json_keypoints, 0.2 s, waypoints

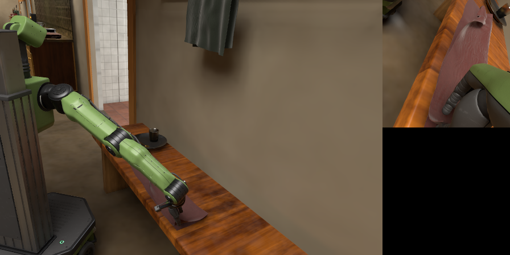R -47 -713 25, 3 -30 -95, 84 52 -14, 8, tips 15 30 124, 15 64 125, 7 44 70, -10 40 64. Camera -913 -887 796, 92 15 -37, 19 -98 7
{"arm": {"points": [-49.8, -676.9, 139.5, -58.7, -720.6, 27.2, -34.8, -706.0, 23.1], "thumb": [15.1, 30.5, 124.3], "index": [15.1, 63.5, 125.3], "middle": [6.5, 44.1, 69.9], "ring": [-9.9, 40.5, 63.7]}}

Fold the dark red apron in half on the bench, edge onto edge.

{"arm": {"points": [-50.6, -677.7, 139.5, -60.2, -721.4, 27.1, -33.8, -705.4, 23.0], "thumb": [14.9, 28.4, 124.8], "index": [14.5, 64.5, 125.9], "middle": [6.5, 44.1, 71.8], "ring": [-9.9, 40.4, 65.5]}}
